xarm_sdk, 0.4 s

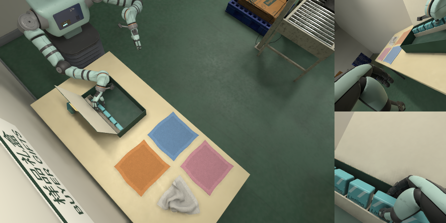R 659 -207 72, 50 -17 -85, 5 -97 22, 22, tips 12 21 105, 17 56 105, 3 56 105. L 496 244 202, 17 -4 -99, -95 25 -17, 43, tips 13 -11 104, 18 -67 105, 3 -67 105. Base. Camera 1297 -317 1257, -25 33 -91, 68 73 7
right.set_servo_cartesian([659.1, -206.6, 72.1, 165.3, -28.4, 10.4])
right.set_gripper_position(232)
right.move_thumb(11.6, 21.4, 104.6)
right.move_index(17.4, 56.1, 105.5)
right.move_middle(3.4, 55.8, 105.4)
left.set_servo_cartesian([496.1, 244.1, 201.8, -170.1, 0.1, -104.7])
left.set_gripper_position(458)
left.move_thumb(12.7, -11.3, 104.3)
left.move_index(17.6, -67.2, 105.4)
left.move_middle(3.5, -67.5, 105.5)
base.move(0.0, 0.0, 0.0)

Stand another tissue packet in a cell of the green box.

right.set_gripper_position(307)
right.move_thumb(11.6, 18.1, 104.6)
right.move_index(17.4, 59.6, 105.5)
right.move_middle(3.4, 60.3, 105.4)
left.set_servo_cartesian([496.1, 244.2, 201.7, -170.1, 0.1, -104.7])
left.move_thumb(12.8, -11.3, 104.3)
left.move_index(17.5, -67.4, 105.4)
left.move_middle(3.4, -67.6, 105.5)
base.move(-0.1, 0.1, 0.0)
